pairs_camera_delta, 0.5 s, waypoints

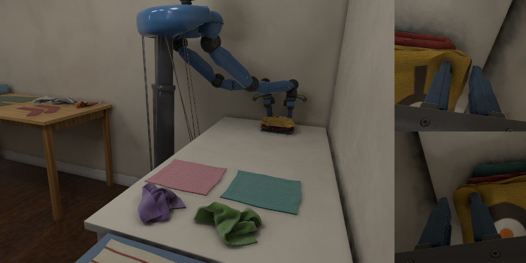R 637 -104 1924, 6 90 43, -34 42 -84, 28. L 512 -121 1965, 24 90 36, 34 -42 84, 27. Base. Camera 1287, 2 -96 -28

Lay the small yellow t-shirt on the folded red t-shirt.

R: position x=-2 y=-34 z=-18 rotation rx=+4.5 ry=+0.6 rz=-1.6 grip=+6 | L: position x=-2 y=-34 z=-18 rotation rx=+4.3 ry=+0.5 rz=-1.6 grip=+8 | base forward=+0 left=+0 turn_left=+0.0
